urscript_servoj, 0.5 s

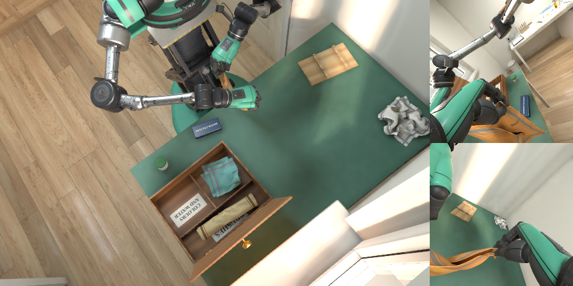R joints 72 46 -66 101 94 -50 -22, 510 -36 1085, 12 24 -96, 36 89 27, 0, tips 16 41 126, 25 49 125, 7 46 125, -10 43 56, -22 42 51. L joints 28 20 -33 133 58 -87 -14, 325 -41 1075, 9 -23 -97, -18 95 -24, 0, tips 14 -43 123, 24 -52 124, 6 -54 125, -10 -43 56, -22 -42 51. Torso joints 334. Base. Camera 951 -352 2203, -34 11 -93, 59 80 -12
servoj([1.2581, 0.8090, -1.1588, 1.7660, 1.6375, -0.8809, -0.3808]) # right
rq_move(255) # right
set_thumb([0.016, 0.041, 0.126]) # right
set_index([0.025, 0.049, 0.125]) # right
set_middle([0.007, 0.046, 0.125]) # right
set_ring([-0.010, 0.043, 0.056]) # right
set_little([-0.022, 0.042, 0.051]) # right
servoj([0.4962, 0.3497, -0.5675, 2.3245, 1.0049, -1.5115, -0.2417]) # left
rq_move(255) # left
set_thumb([0.014, -0.043, 0.123]) # left
set_index([0.024, -0.052, 0.124]) # left
set_middle([0.006, -0.054, 0.125]) # left
set_ring([-0.010, -0.043, 0.056]) # left
set_little([-0.022, -0.042, 0.051]) # left
set_torso([0.334])
set_base([0.000, 0.000, 0.0000])

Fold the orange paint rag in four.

servoj([1.2440, 0.8115, -1.1402, 1.7395, 1.7064, -0.9173, -0.4714]) # right
rq_move(254) # right
set_thumb([0.018, 0.068, 0.116]) # right
set_index([0.020, 0.038, 0.121]) # right
set_middle([0.005, 0.037, 0.120]) # right
set_ring([-0.010, 0.044, 0.056]) # right
set_little([-0.021, 0.042, 0.051]) # right
servoj([0.5062, 0.3365, -0.5472, 2.3068, 1.0610, -1.5227, -0.2435]) # left
set_thumb([0.017, -0.058, 0.117]) # left
set_index([0.022, -0.044, 0.121]) # left
set_middle([0.005, -0.046, 0.121]) # left
set_ring([-0.010, -0.044, 0.056]) # left
set_little([-0.021, -0.041, 0.051]) # left
